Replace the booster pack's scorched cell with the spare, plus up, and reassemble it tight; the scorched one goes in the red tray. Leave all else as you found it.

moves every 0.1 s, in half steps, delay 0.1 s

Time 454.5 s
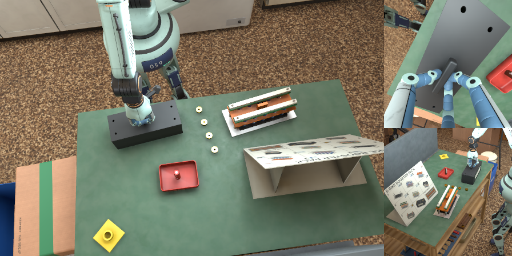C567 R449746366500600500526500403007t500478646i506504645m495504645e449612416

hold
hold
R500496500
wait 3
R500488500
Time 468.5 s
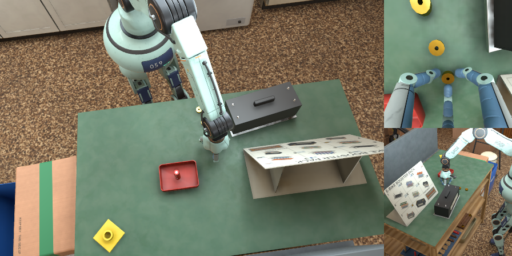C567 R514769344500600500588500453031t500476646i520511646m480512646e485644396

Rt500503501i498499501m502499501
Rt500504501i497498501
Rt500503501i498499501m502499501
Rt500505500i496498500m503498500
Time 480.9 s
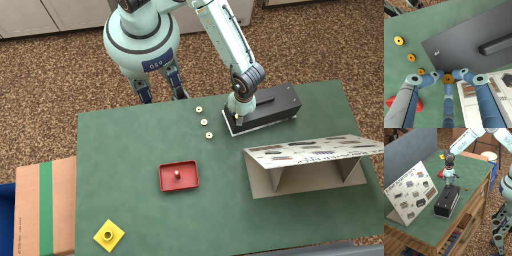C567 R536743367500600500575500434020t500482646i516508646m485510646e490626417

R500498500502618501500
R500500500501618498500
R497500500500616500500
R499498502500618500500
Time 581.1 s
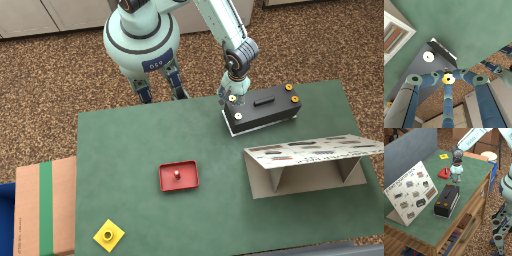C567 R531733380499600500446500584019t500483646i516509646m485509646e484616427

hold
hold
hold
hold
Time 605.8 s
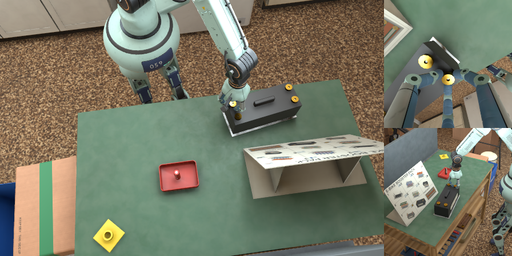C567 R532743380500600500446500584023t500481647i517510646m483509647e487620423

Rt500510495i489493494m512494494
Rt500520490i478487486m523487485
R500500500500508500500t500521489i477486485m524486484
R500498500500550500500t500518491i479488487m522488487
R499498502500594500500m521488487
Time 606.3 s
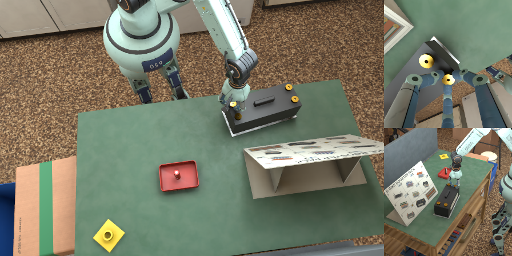C567 R532744380500600500446500584019t500483646i515509646m485508646e487620423

R499498502500612500500t500519490i478488485m522487485
R500500500500618500500t500521489i475486483m525485483
R500498500500616500500t500524487i472485480m528484480
R502498501500618500500t500524486i471484479m529483479
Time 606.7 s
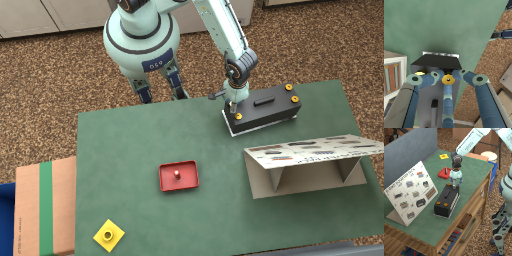C567 R531744380500600500523500597019t500483646i515508646m485508646e487620423

R502498501502616501500
R500498500502618501500
R500498500500618500500
R502498501500614500500
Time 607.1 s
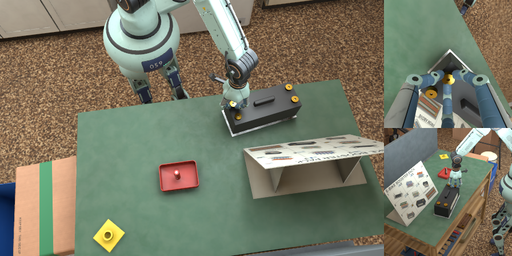C567 R531744380499600500590501543018t500483646i515509646m485507646e488620423

R502498501501598498500
R500498500500582500500m529486479
R502498501500574500500
R502498501500572500500
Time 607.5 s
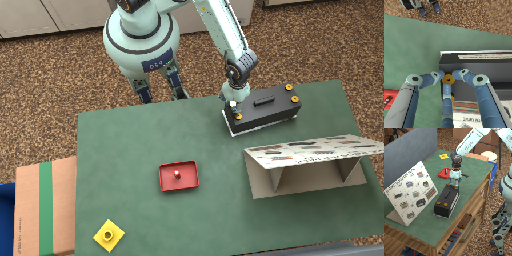C567 R531744380499600500595501470018t500483646i515509646m485507646e487620423

R500498500500572500500
R502498501500574500500
R503498500500574500500
R501498498500572500500
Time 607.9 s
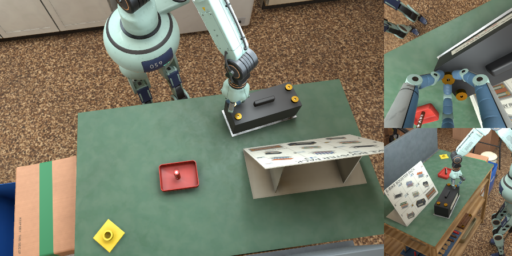C567 R531744380499600500560501420018t500483646i515508646m486509646e488620423

R501498498500572500500
R500498500500572500500t500521488i472490482m524482482
R500498500498572499500t500522488i469492481m523479481
R501498498498572499500t500523486i467493479m523476479
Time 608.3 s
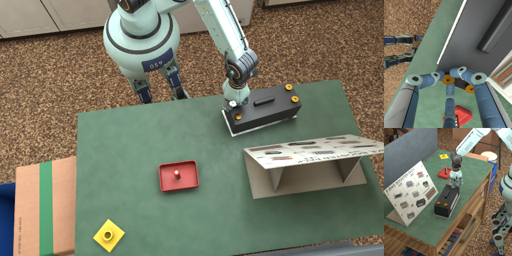C567 R531744380500600500508501400018t500484646i517503645m489513645e487620423

R501498498500572500500t500521488i469495482m520477482
R501498498501572498500t500523487i467494479m523475479
R500498500500572500500i466495479m523475479
R498498499500568500500m523474479
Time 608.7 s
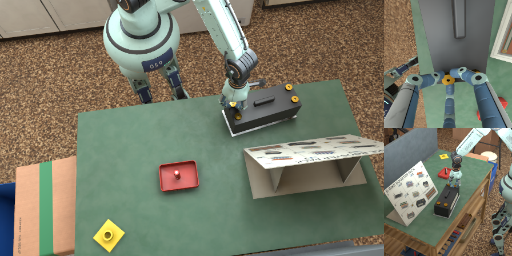C567 R532744380500600500461501408018t500484646i517503645m488512646e487620423

R498498499500552500500i466496479m522473479
R498498499500534500500
R500500500500484500500t501523487i465497479m522472479
hold
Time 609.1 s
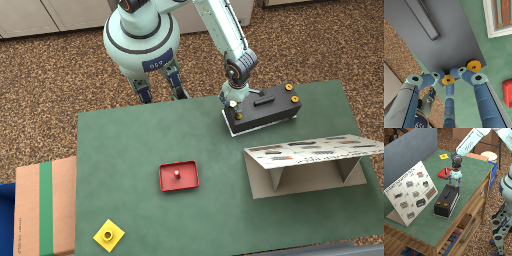C567 R532744380500600500429500430018t500484646i516503645m488512646e487620423

hold
Rt501523487i466496479m524473478
hold
Rt500512494i481496490m515487490
Rt500499500i500499500m501500500
Rt500498500i502501500m498501500
Rt500496500i503502500m496501500
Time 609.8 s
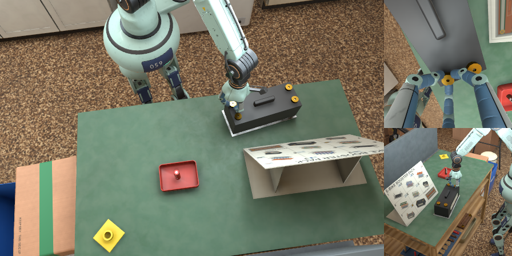C567 R532744380500600500438500421020t500482646i517505646m485512646e487620423

Rt500492500i506506500m492503500
Rt500490500i507508500m490503500
Rt500494500m491503500
Ri503504500m493501500
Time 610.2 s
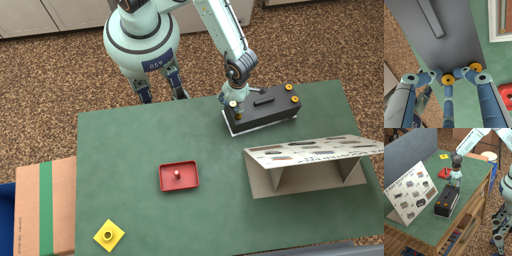C567 R532744380500600500438500422033t500475646i522510646m479514646e487620423

Ri501502501m499500501
Rm502499500
hold
Rt500500501i501502501m502499500
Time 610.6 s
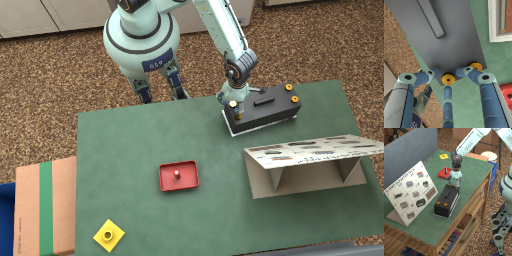C567 R532744380500600500438500422040t500473646i524513646m474515647e487620423

R500492500
R500480500i501503501
R500472500500484500500i500501500
R500472500500456500500i500499500
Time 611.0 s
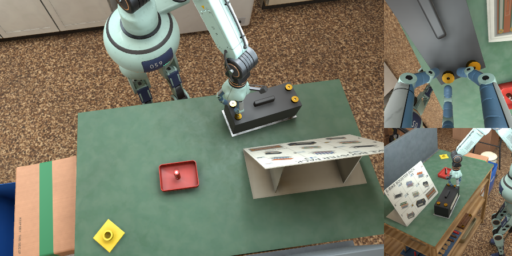C567 R532742380500600500438500422039t500473647i524514647m476514647e486619423

R501476498500428500500
R501478498500406500500
R502482494498396499500
R502486491500394500500
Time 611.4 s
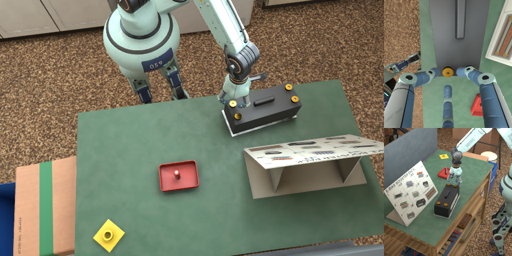C567 R532736380500600500494500400039t500473647i524514647m476514647e484616426

R504490485500392500500
R507496480500392500500
R507500478500390500500
R507502478498392499500
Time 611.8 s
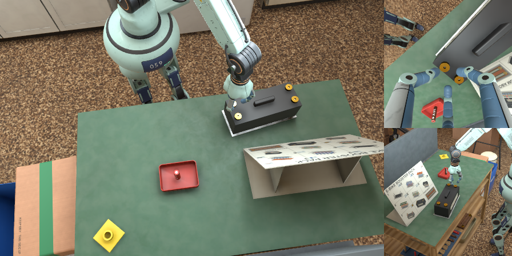C567 R533734376500600501569500428039t500473647i524514647m476514647e485618424

R508500476498392499500
R507500478498392499500
R507500478500392500500
R507500478499390502500
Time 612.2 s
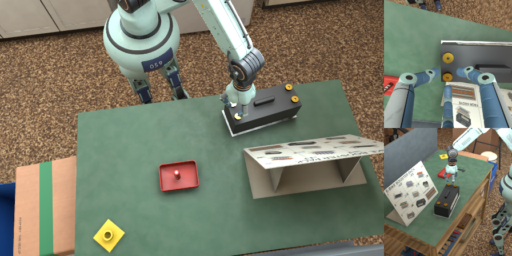C567 R534734372500600500600500492039t500473647i524514647m476514647e486620422

R507504480497398500500
R505508486498410499500
R500508493500428500500
R500506497500452500500
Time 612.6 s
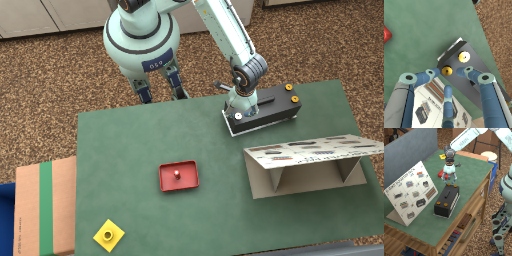C567 R535735368500600500577500564039t500473647i524514647m476514647e487622419

R500504500500474500500
hold
hold
hold
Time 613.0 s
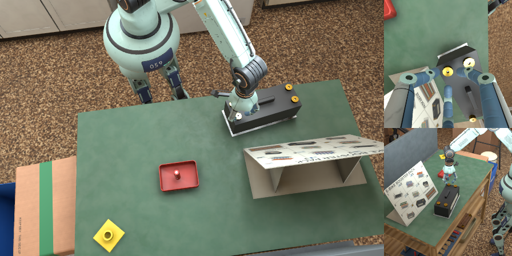C567 R535736367500600500560500580039t500473647i524514647m476514647e487623419

hold
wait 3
R500510500498498499500
R503520500t500501500i499500500
R503524500t500508498i491495497m509495497
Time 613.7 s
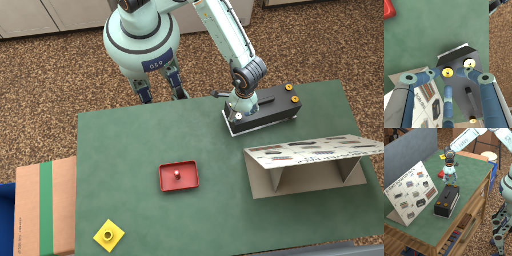C567 R535737367500600500559500581039t500473647i524513647m476514647e488623419

R501526498t500503500i497499500m503498500
R500524500t500510496i488493495m512493495
R500520500t500498500i501501501m498501501
R500510500t500498501
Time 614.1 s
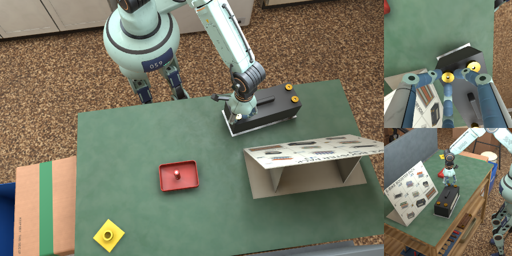C567 R536743367500600500559500581023t500480645i517510645m484509644e489625417

Rt500495502i505503502
Rt500498501i503502501
Rt500505500i496498500m503498500
Rt500505500i496498500m503498500
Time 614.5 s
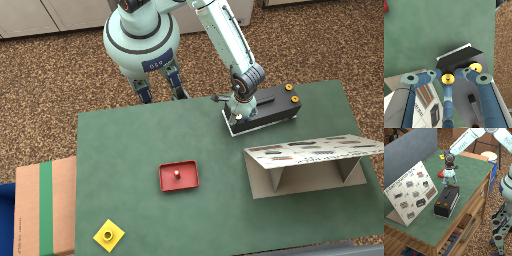C567 R536743367500600500559500581032t500476647i521512647m479512646e490626416

Rt500505500m504498500
Rt500505500i496497500m504498500
Rt500501500i496497500
Ri500500499m504498501
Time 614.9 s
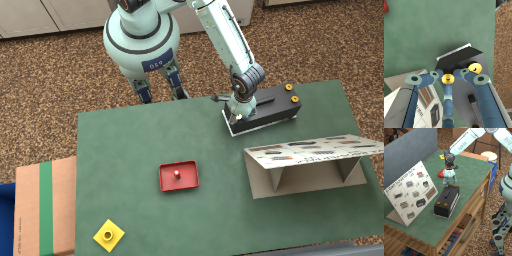C567 R536743367500600500559500581023t500481647i517510647m483510646e490626416

Rt500506497i493496496m506497497
Rt500517492i481489489m517490490
Rt500524487i473484482m526485481
Rt500519490i478487486m520488486
Ri479486487
Rt500518491i480486487
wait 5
Ri481485487m519487487
hold
hold
R502498501500530500500
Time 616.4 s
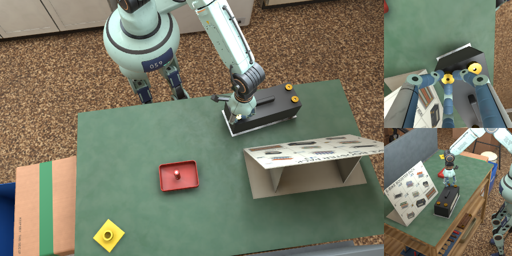C567 R536743367500600500559500581019t500483646i515510646m486509646e490626416

R500498500500560500500
R500498500500570500500
R500498500500572500500t500520490i477488486m518483487
R499498502500572500500t500522488i473489483m519480484
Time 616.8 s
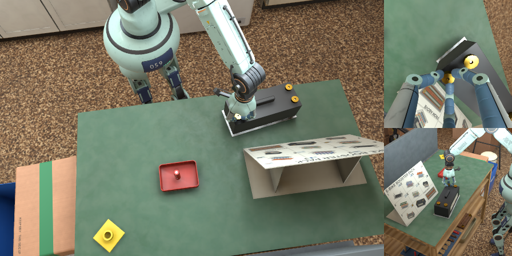C567 R536743367500600499587501549019t500482646i518505646m490512645e490626416

R500498503500568500500t500525486i468490480m519476482
R500500500500484500500t500526485i467490479m519474481
Ri466491479m518473481
hold
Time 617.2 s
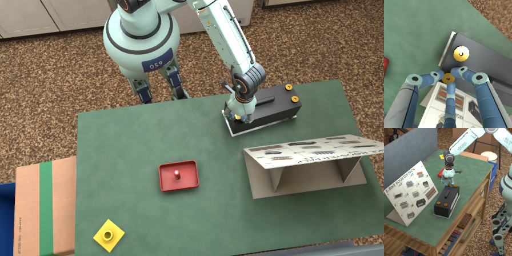C567 R536744367499600499595501530018t500483646i518505646m490512645e490626416

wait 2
Rt500519490i477491487m516481486
Rt500506498i493497497m505494497
Rt500499500i501501500m499501500
Rt500497500i502502500m497501500
R500500500t500495500i504503500m495502500
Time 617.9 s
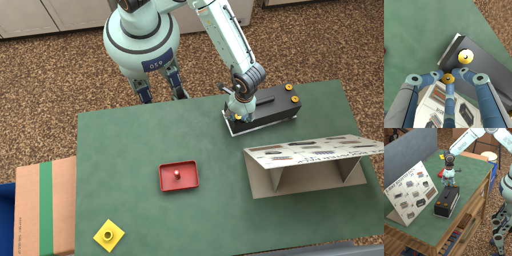C567 R536743367500600499593501537022t500481647i518507646m488513646e490626416

Rt500491500i507506500m489502501
Ri506506500
Rt500496500i503504501m493501501
Ri500502500m497500500
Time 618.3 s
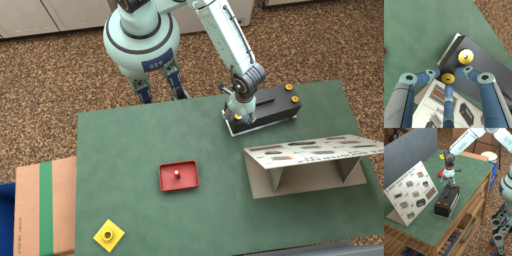C567 R536743367500600499593501537038t500472647i524513646m478514647e490626416

hold
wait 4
R500496500t500493500i506503500m494503500
R500482500t500490500i509505500m491505500
R500466500
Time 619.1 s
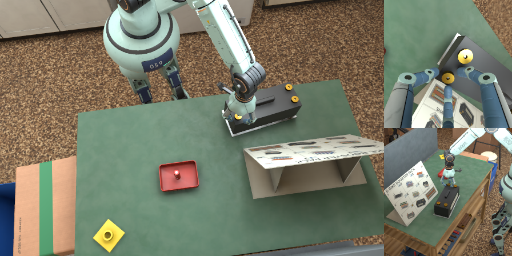C567 R536742367500600499593501537049t500467647i528516646m472516647e489625417

R496450505
R486440515t500495500i505503500m495503500
R465438537t500484500i514508500m486508500
R444444558
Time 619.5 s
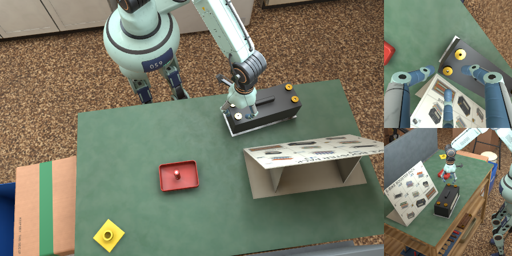C567 R533731369500600499593501537062t500461647i534519646m466520647e486620421

R428444576
R421446583503500500500
R422450582
R431458573
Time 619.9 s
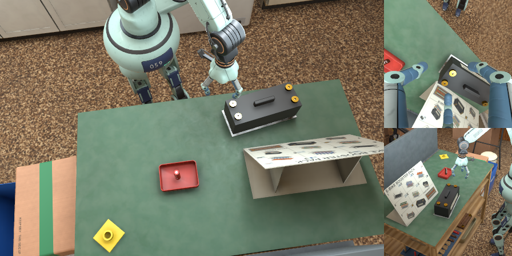C567 R518719386501600499593499537089t500447647i545526646m455526647e472607435

R452470551
R473482530
R489494512
hold
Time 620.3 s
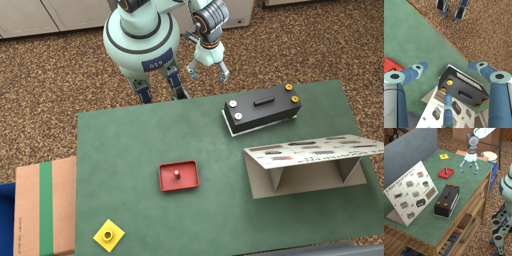C567 R509713396501600499593500537090t500447647i546526646m454527647e460600447

hold
hold
hold
hold
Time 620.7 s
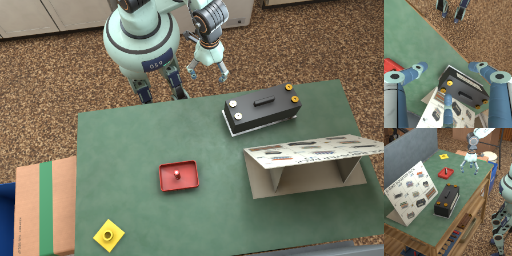C567 R509714396500600500593500537090t500447647i546526646m454527647e460600448

hold
hold
hold
hold
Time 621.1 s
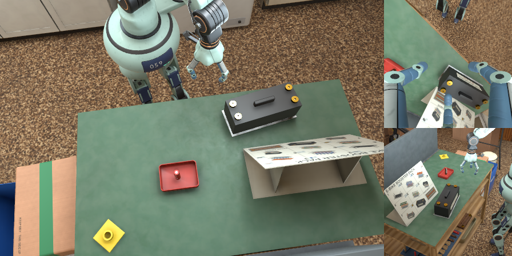C567 R509714396500600500593500537090t500447647i546526646m454527647e460600447

hold
hold
hold
hold
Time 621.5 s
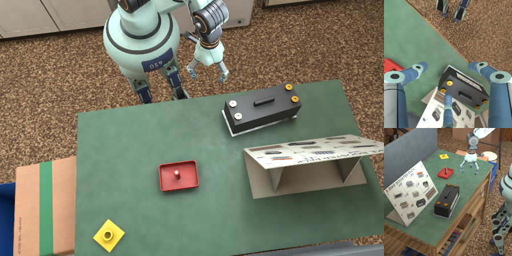C567 R509714396500600500593500537090t500447647i546526646m454527647e460600447

done
